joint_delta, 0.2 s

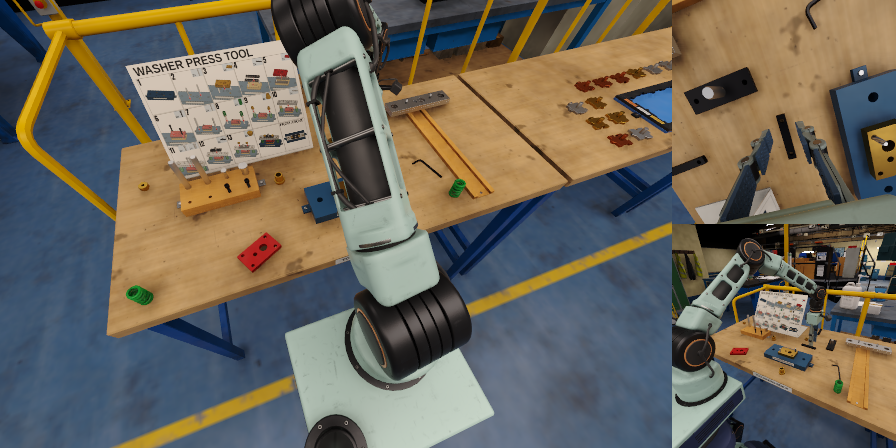R joints -4 50 -37 81 32 59 54, 583 -184 58, 1 0 -100, -100 6 -1, 43. Torso joints 383. Base. Camera -15 111 625, 50 -18 -85, -34 -94 0

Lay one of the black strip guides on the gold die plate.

R500503503506503489498500 B500500500
